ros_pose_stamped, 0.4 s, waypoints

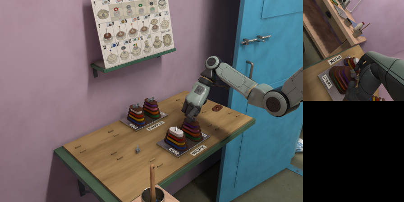R 591 216 110, 20 17 -97, -54 84 3, 23, tips 22 27 128, 22 87 130, 8 52 87, -13 48 77. Base. Camera -330 842 777, 81 -37 -46, -43 -90 -2
pose: {position: {x: 0.5912, y: 0.2156, z: 0.1097}, orientation: {x: -0.278, y: 0.952, z: 0.053, w: 0.119}}
gripper: {position: 0.0233}
thumb: {thumb_x: 0.0223, thumb_y: 0.0271, thumb_z: 0.1284}
index: {index_x: 0.0222, index_y: 0.0870, index_z: 0.1299}
middle: {middle_x: 0.0081, middle_y: 0.0519, middle_z: 0.0867}
ring: {ring_x: -0.0134, ring_y: 0.0485, ring_z: 0.0772}
base: {forward: 0.0000, left: 0.0000, turn_left: 0.000}

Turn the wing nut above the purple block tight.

pose: {position: {x: 0.5895, y: 0.2000, z: 0.1150}, orientation: {x: -0.167, y: 0.985, z: 0.020, w: 0.041}}
gripper: {position: 0.0450}
thumb: {thumb_x: 0.0206, thumb_y: 0.0115, thumb_z: 0.1476}
index: {index_x: 0.0193, index_y: 0.1021, index_z: 0.1500}
middle: {middle_x: 0.0081, middle_y: 0.0522, middle_z: 0.0890}
ring: {ring_x: -0.0133, ring_y: 0.0486, ring_z: 0.0795}
base: {forward: 0.0001, left: 0.0000, turn_left: 0.000}
